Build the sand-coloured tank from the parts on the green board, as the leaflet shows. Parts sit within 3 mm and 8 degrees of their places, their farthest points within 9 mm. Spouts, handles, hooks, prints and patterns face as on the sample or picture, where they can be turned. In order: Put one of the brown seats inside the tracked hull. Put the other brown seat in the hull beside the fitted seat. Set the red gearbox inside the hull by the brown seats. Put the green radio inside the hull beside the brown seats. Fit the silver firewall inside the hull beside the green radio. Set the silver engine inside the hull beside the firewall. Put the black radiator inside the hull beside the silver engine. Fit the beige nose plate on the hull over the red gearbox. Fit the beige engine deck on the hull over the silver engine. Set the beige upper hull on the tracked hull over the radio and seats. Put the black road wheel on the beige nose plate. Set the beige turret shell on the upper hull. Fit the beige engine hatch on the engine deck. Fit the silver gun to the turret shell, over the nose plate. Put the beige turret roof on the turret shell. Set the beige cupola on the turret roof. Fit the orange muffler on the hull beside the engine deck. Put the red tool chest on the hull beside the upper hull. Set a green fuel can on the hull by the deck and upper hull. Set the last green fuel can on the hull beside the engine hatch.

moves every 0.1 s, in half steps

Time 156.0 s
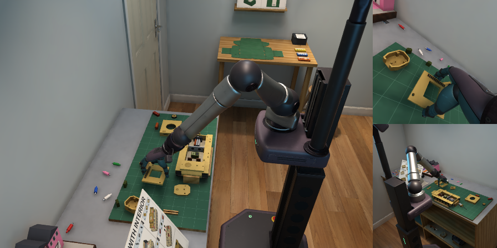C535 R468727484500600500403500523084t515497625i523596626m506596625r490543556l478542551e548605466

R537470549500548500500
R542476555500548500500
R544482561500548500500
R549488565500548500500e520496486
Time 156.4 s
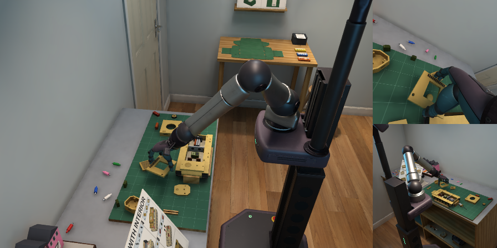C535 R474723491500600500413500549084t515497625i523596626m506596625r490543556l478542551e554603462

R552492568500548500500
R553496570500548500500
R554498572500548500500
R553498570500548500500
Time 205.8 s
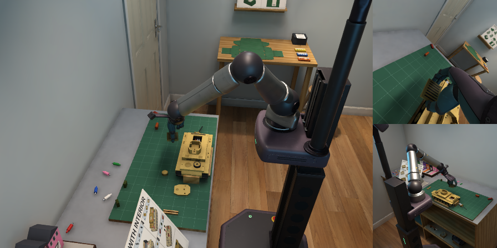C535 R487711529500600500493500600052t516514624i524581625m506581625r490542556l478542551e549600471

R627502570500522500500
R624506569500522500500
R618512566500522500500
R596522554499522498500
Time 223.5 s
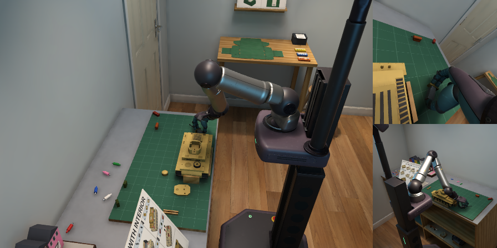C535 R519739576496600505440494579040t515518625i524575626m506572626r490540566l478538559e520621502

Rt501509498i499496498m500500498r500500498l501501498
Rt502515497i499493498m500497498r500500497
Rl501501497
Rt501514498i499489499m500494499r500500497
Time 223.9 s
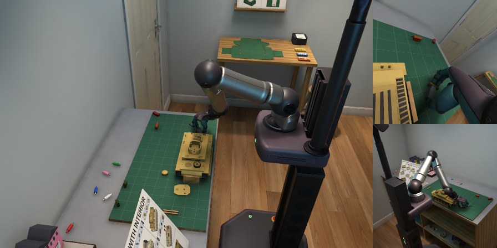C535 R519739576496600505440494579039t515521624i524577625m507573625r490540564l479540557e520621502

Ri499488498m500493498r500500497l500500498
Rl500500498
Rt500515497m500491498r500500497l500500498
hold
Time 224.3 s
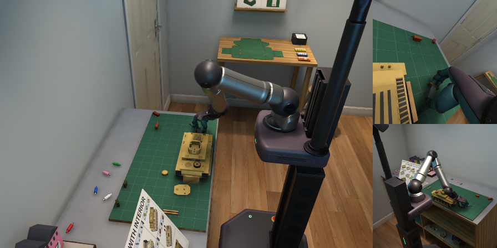C535 R519739576496600505440494579036t515521624i524572625m506572625r490540561l479540554e520621502

Ri499493499r500501497l500501498
hold
hold
Rt501516497r500501498l500501498
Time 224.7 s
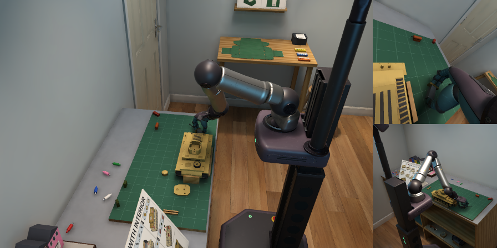C535 R519739576496600505440494579036t515521624i524572625m506572625r490541557l478541552e520621502

hold
hold
R501480502500498500500r499501499
R503460501500494500500
R502436499500484500500e535434508
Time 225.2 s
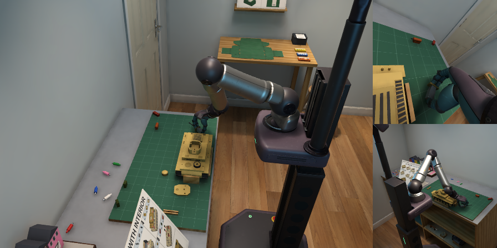C535 R518737576496600505439494579036t515521624i524572625m506572625r490542556l478542551e522618502

R502422495500474500500
R500424491500462500500
R501432488500456500500
R500444487500452500500
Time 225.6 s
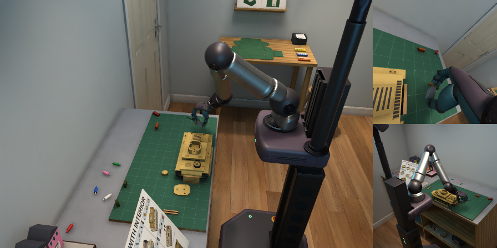C535 R518724574495600504423494564036t515521624i524572625m506572625r490542556l478542551e529606505

R501450484500452500500
R500454482500452500500e537456527
R499456480498450501500e533462522
R499460479498450501500e532466520
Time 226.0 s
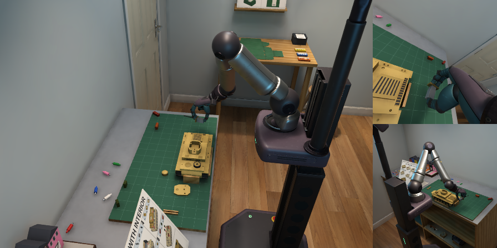C535 R518716571495600503408494540036t515521624i524572625m506572625r490542556l478542551e536597510

R500464476498450501500e531470518
R499468474500452500500e527474516
R500470471500452500500e523478511
R498472468500452500500
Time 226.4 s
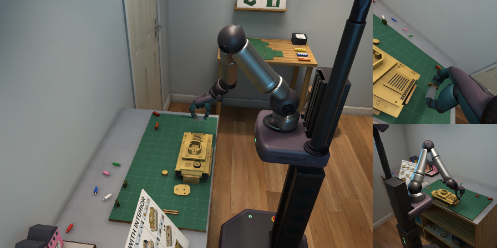C535 R517711567494600501401494513036t515521624i524572625m506572625r490542556l478542551e540593512

R497476466498450501500
R496478464498450501500
R498482463498450501500
R498484459500452500500
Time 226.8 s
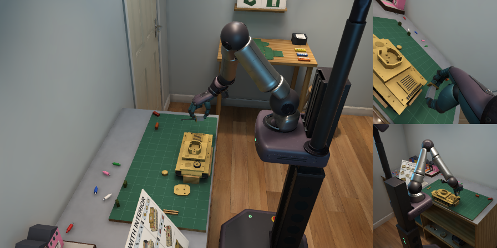C535 R516707560494600499401494484036t515521624i524572625m506572625r490542556l478542551e543590513

R497488457500452500500
R496490453500452500500
R495494452500450500500
R494496450498450501500
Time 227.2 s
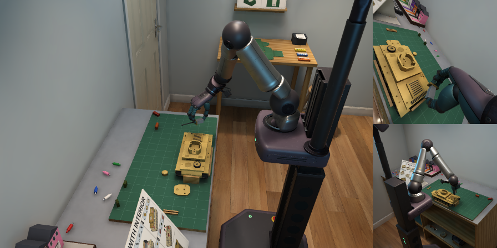C535 R515706553494600498410494457036t515521624i524572625m506572625r490542556l478542551e544589513

R494498445498450501500e493504486
R495498443499452498500
R493498439500452500500
R492498433500452500500
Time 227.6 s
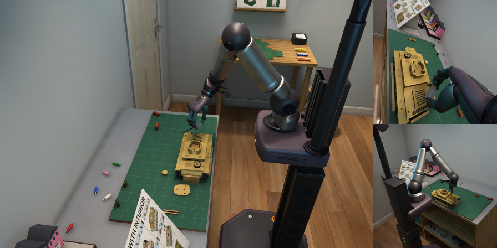C535 R514706543496600497425494434036t515521624i524572625m506572625r490542556l478542551e544590510

R492500426498452501500
R491500420498452501500
R491500416500452500500
R492500418500452500500
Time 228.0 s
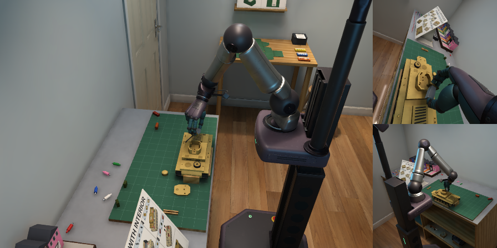C535 R512706531496600495443494418036t515521624i524572625m506572625r490542556l478542551e545589505

R493500424500452500500
R492502433500450500500
R494504441500452500500
R495506452498456501500
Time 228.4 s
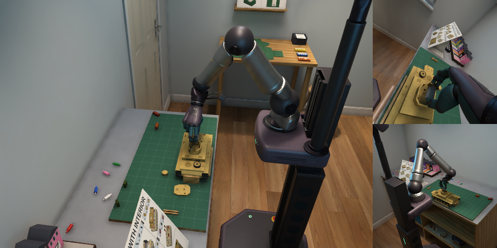C535 R511707518498600495472495404036t515521624i524572625m506572625r490542556l478542551e545590501

R498508463498464501500
R500518476498476501500
R501526488500486500500
R501522497
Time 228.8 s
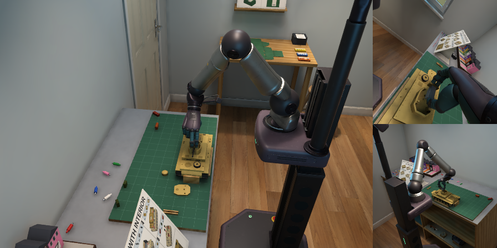C535 R510710514499600494485494401036t515521624i524572625m506572625r490542556l478542551e543592499

R501512502
hold
hold
hold
R503500501500502500500
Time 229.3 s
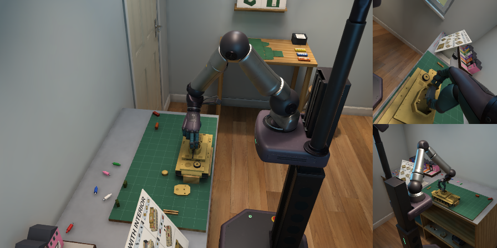C535 R510711514499600494486494401036t515521624i524572625m506572625r490542556l478542551e541593499

R500504500500504500500
R499506498
R501506497
R502506499
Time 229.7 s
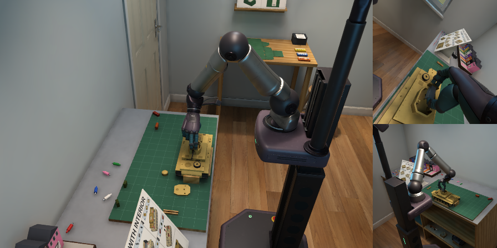C535 R510712514499600495484495401036t515521624i524572625m506572625r490542556l478542551e541594499

R503508501
R503510501
R503512501
R503512501e488512494
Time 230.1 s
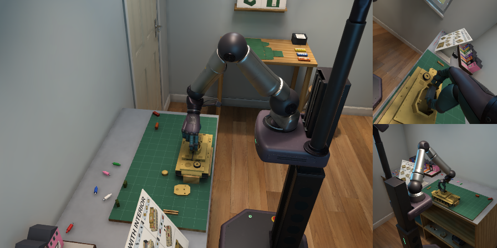C535 R510713514499600495484494401036t515521624i524572625m507572625r490542556l478542551e540595499

R503512501
R501512502
R501512502
R503512501t502516496m500493498r500501500
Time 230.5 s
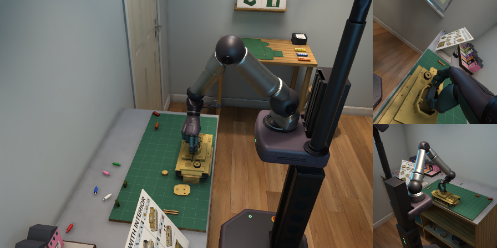C535 R510716514499600495484494401036t515521624i524572625m507572625r490542556l478542551e538597498

R503512501
R503512501
R503512501
R501510502
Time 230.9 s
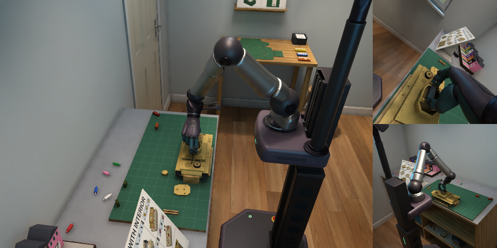C535 R510718514499600495484494401036t516521624i524572625m507572625r490543556l478542551e537598499

hold
hold
R503502501
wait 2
Rt500508498i499496499m500496499
Rt500501500i500500501m500500501
Rt500498500i500502500m500502500
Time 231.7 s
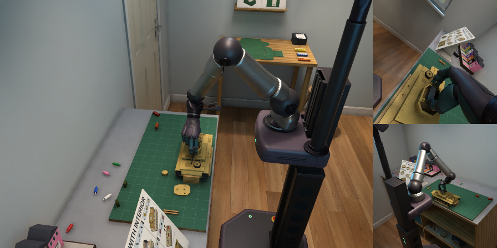C535 R509719513499600494484494401037t516520624i524572625m507572625r490543556l478542551e536599499

Rt500496500i500504500m500505500
hold
Rt500498500i500503500
hold
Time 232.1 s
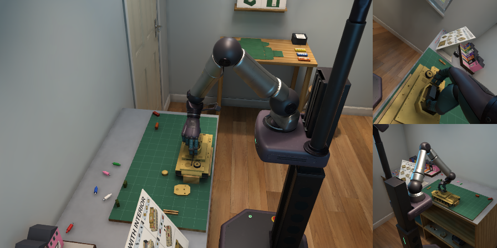C535 R510719514499600494484494401045t516517624i524576625m507577625r490543556l478542551e536599499

hold
R504490503
R504474503
R502460499500504500500r500499501l500499501
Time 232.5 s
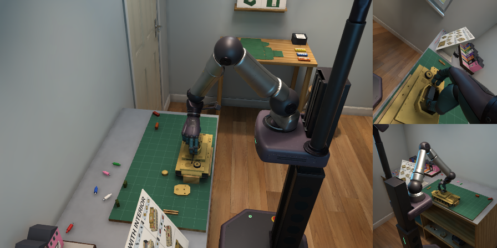C535 R510717514499600495484495401045t516516624i524577625m507577625r490543556l478542551e537598499

R498454492500508500500r500500503
R493458477500516500500t499488500i500512500m500512500r500499504l501498505
R486470458500528500500t499483500i500517500m500517500r500500505l501499504
R482482444503538501500r500498505l500500505
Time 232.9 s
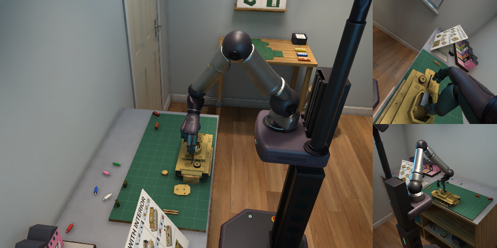C535 R508711509499600495473495404070t515504624i524590626m507590625r490542561l479540555e543592497

R480490434503544501500i499508500r500500503l500499504
R480494434502548499500r500500502l501499504
R478498435500548500500r500500502
R479500437500550500500
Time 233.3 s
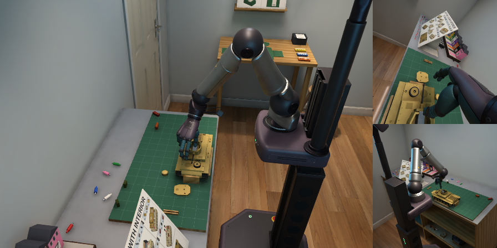C535 R504710500498600497452496413080t515499624i523595626m507594625r490541564l479539559e551588491

R478500435502550499500
R481504436502550499500r500499501e543490460
R481506438502548499500e537494458
R484512443500548500500e530500457
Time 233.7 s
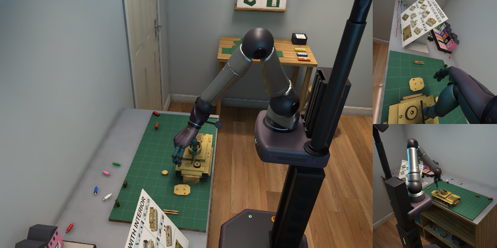C535 R500711487498600498427497432080t515499624i523595626m507594625r490540566l479539560e558586485

R485514450500548500500
R487520460502550499500
R490524465502550499500
R493530470502550499500
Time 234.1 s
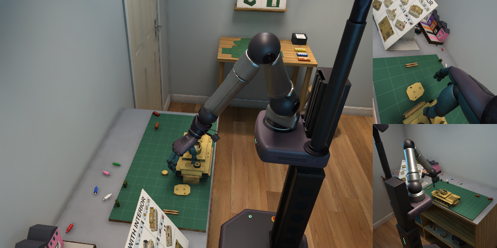C535 R497714480498600499410498456080t515499624i523595626m507594625r490540566l479539560e561587478

R494532478502550499500
R495538485502550499500
R498544492500548500500
R500554496500548500500e510566409
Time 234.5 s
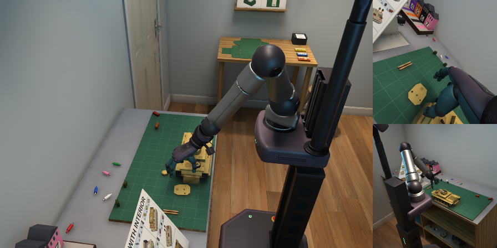C535 R497720478499600500402499479080t515499624i523595626m507594625r490540566l479539560e563593467

R502564499500546500500e506578406
R501566502500538500500e501580418
R501562502500524500500
R501548502500512500500
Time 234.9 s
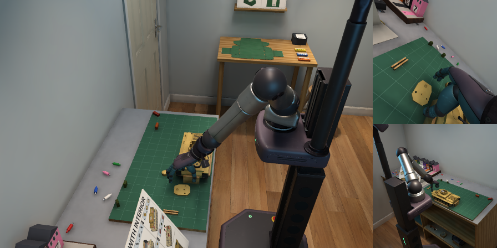C535 R496732477500600500400500502080t515499624i523595626m507594625r490540566l479539560e563605454

hold
hold
R503502501
hold
hold
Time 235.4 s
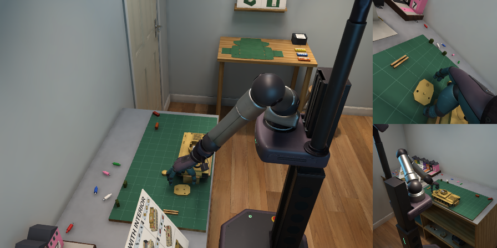C535 R496734477500600500400500504080t515499624i523595626m507594625r490540566l479539560e562609451

R501508493
R501516484
R500526482
R502530486
